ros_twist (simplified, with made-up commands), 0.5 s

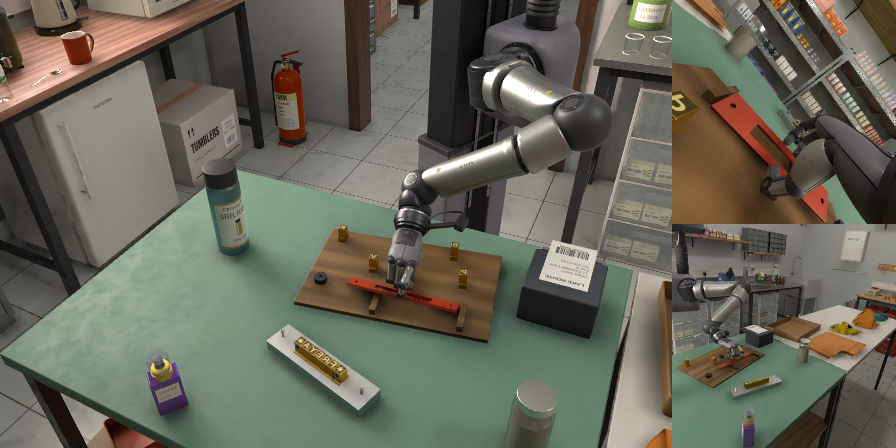R 217 -552 23, 21 -36 -91, 48 -78 41, 20, tips 14 15 91, 14 60 92, 5 37 55, -8 34 50. Base. Camera 752 -1101 749, -64 49 -59, 63 77 -5

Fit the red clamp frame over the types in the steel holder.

twist: {linear: {x: -0.001, y: 0.000, z: 0.045}, angular: {x: 0.00, y: 0.00, z: 0.00}}
gripper: {position: 0.006}
thumb: {thumb_x: 0.000, thumb_y: 0.000, thumb_z: 0.000}
index: {index_x: 0.000, index_y: 0.000, index_z: 0.000}
middle: {middle_x: 0.000, middle_y: 0.002, middle_z: -0.002}
ring: {ring_x: 0.000, ring_y: 0.002, ring_z: -0.002}
cmd_vel: {linear: {x: 0.000, y: 0.000}, angular: {z: 0.000}}
